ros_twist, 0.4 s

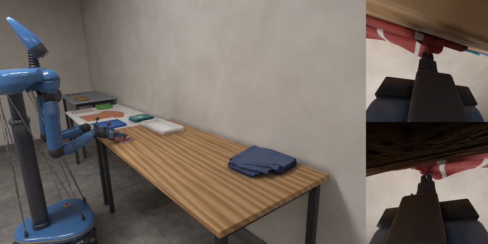R 551 -120 51, 97 -7 -25, 7 100 0, 1. L 529 89 52, 96 6 -29, -10 99 -10, 2. Base. Camera -123 -2042 628, 53 81 -24, 83 -56 -5

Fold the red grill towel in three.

right_twist: {linear: {x: -0.005, y: 0.000, z: -0.006}, angular: {x: 0.00, y: -0.02, z: 0.00}}
right_gripper: {position: 0.001}
left_twist: {linear: {x: -0.007, y: 0.000, z: -0.006}, angular: {x: -0.02, y: -0.02, z: 0.00}}
left_gripper: {position: 0.000}
cmd_vel: {linear: {x: 0.000, y: 0.000}, angular: {z: 0.000}}
